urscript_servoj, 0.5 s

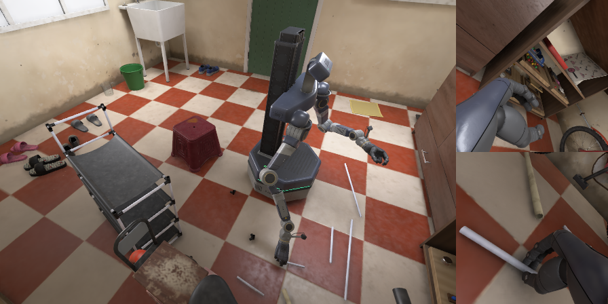R joints 98 45 -122 46 -1 -28 104, 272 -615 15, 1 -2 -100, 30 -95 3, 7, tips 15 33 125, 24 55 126, 7 55 125, -10 41 58, -21 40 53. L joints 50 32 -78 105 39 -25 88, 537 -13 491, 22 -97 -5, -97 -23 11, 31, tips 15 -23 124, 24 -70 126, 7 -70 125, -10 -40 66, -22 -39 59. Torso joints 24. Base. Camera 286 -1272 1392, -39 63 -67, 85 53 1
servoj([1.7058, 0.7940, -2.1250, 0.8054, -0.0089, -0.4839, 1.8081]) # right
rq_move(236) # right
set_thumb([0.015, 0.033, 0.125]) # right
set_index([0.024, 0.055, 0.126]) # right
set_middle([0.007, 0.055, 0.125]) # right
set_ring([-0.010, 0.041, 0.058]) # right
set_little([-0.021, 0.040, 0.053]) # right
servoj([0.8733, 0.5627, -1.3599, 1.8254, 0.6834, -0.4377, 1.5305]) # left
rq_move(172) # left
set_thumb([0.015, -0.023, 0.124]) # left
set_index([0.024, -0.070, 0.126]) # left
set_middle([0.007, -0.070, 0.125]) # left
set_ring([-0.010, -0.040, 0.066]) # left
set_little([-0.022, -0.039, 0.059]) # left
set_torso([0.024])
set_base([0.000, 0.000, 0.0000])

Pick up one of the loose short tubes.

servoj([1.7989, 0.8788, -2.1597, 1.0120, 0.0648, -0.5888, 1.7325]) # right
rq_move(255) # right
set_thumb([0.016, 0.046, 0.121]) # right
set_index([0.023, 0.049, 0.124]) # right
set_middle([0.006, 0.050, 0.123]) # right
set_ring([-0.011, 0.042, 0.056]) # right
set_little([-0.021, 0.041, 0.052]) # right
rq_move(171) # left
set_little([-0.021, -0.039, 0.059]) # left
set_base([0.000, 0.000, 0.0005])
